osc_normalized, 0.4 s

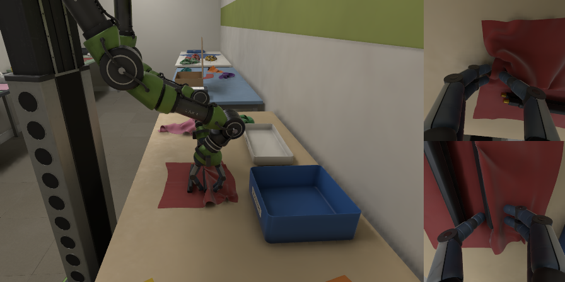R 415 -43 17, 0 0 -100, 97 23 0, 32, tips 0 -25 146, 12 24 146, -12 24 146. L 364 129 17, 0 0 -100, 35 -94 0, 15, tips 0 17 145, 12 -15 147, -12 -16 147. Base. Camera 567 -796 524, -17 90 -40, 98 18 0

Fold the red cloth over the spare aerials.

[0.025, 0.005, -0.002, 0.000, 0.000, 0.000, 0.16, 0.000, -0.017, -0.005, 0.000, 0.011, -0.002, 0.000, 0.010, 0.000, 0.001, 0.000, 0.006, 0.000, 0.000, 0.000, 0.96, 0.000, -0.017, 0.002, 0.000, 0.031, 0.001, 0.000, 0.035, 0.001, 0.000, 0.000, 0.000]
